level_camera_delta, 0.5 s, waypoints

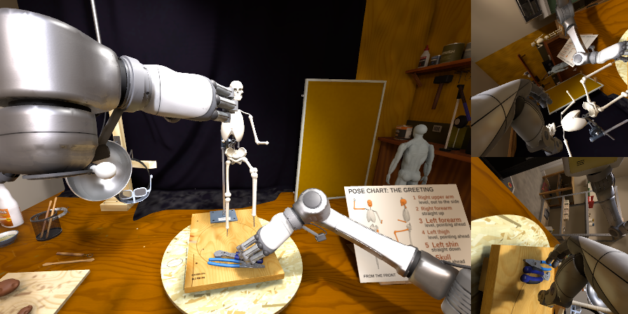R 52 428 491, -52 70 48, -66 3 -75, 56, tips 13 15 134, 25 87 135, 7 87 135, -11 88 131. L -66 19 395, 2 18 98, -100 1 2, 74, tips 11 -6 134, 25 -95 136, 7 -97 136, -12 -96 132. Base. Head 0 15. Camera 542, 0 26 96, 100 0 0

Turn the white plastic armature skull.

R500507514466481506501t500500500i500500500m500500500r500500500 L500500500500500500501t500500500i500500500m500500500r500500500 B500500500
